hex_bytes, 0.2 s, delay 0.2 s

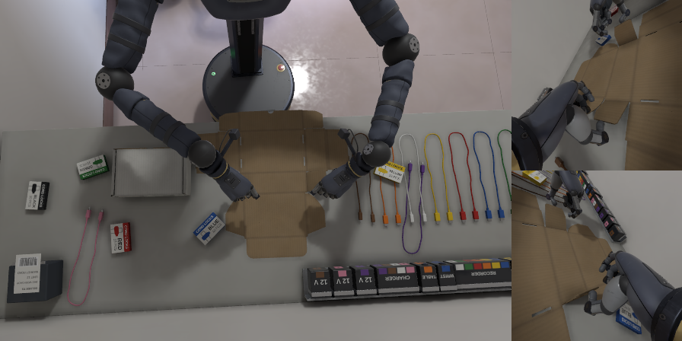R -27 907 74, 10 99 -8, 74 -12 -66, 27, tips 19 18 106, 16 78 107, 6 44 74, -10 40 66, -21 39 59. L 232 937 85, -10 99 -8, 77 12 62, 28, tips 18 -18 106, 16 -78 107, 7 -43 74, -10 -40 66, -21 -39 59. Base. Camera 1778, 1 99 14, 100 -1 0

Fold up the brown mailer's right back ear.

8878619498067DA8D8B117F17FB806800800800800800800800800800800800800800800800800800800B227D080680C8008008008008008008008008008008008007FF8007FC
